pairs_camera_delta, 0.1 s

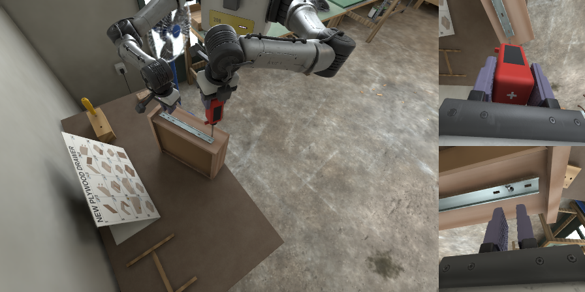R -193 -149 776, -2 42 91, -84 -50 21, 16. L -16 -135 581, -14 38 92, 89 -36 29, 42. Base. Camera 1700, 5 -53 -85

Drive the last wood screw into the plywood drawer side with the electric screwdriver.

R: position x=-2 y=+5 z=+2 rotation rx=+9.1 ry=+5.5 rz=-3.8 | L: position x=+0 y=-1 z=-1 grip=-10 | base forward=+0 left=+0 turn_left=+0.0
